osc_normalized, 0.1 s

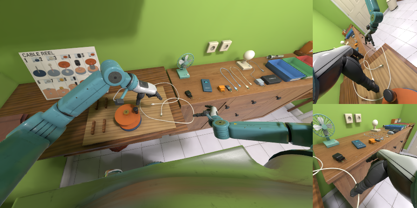R 400 -367 829, 60 29 -74, 43 -90 0, 71, tips 15 -12 123, 16 105 124, 6 43 75. L 422 -41 1000, 8 -4 -100, -3 100 -4, 72, tips 15 12 123, 15 -106 124, 6 -44 75. Base. Camera 118 -14 1414, 55 -11 -83, -20 -98 0

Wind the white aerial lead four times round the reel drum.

[0.022, 0.018, -0.045, 0.000, 0.000, 0.000, -0.14, 0.000, 0.028, 0.001, 0.002, -0.034, -0.003, 0.000, 0.000, 0.000, 0.002, -0.023, -0.041, -0.001, -0.007, -0.025, -0.06, 0.000, -0.019, -0.011, 0.000, 0.022, -0.002, 0.000, 0.000, 0.000, 0.000, 0.000, 0.000]
